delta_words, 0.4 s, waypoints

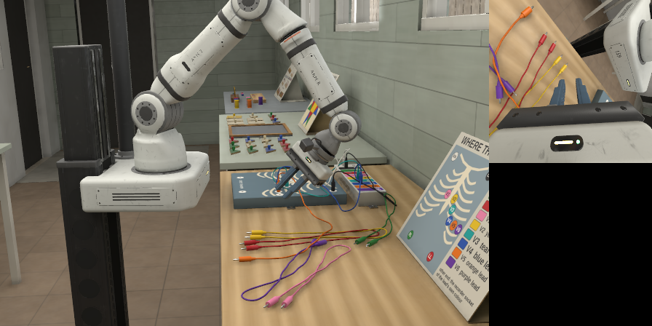R 88 390 1325, -65 74 16, -57 -62 53, 20. Base. Camera 1312, -1 23 97, 100 3 0

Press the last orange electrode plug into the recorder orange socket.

R left 14 down 6 near 81 tipnear 25 cw 17 tipleft 8
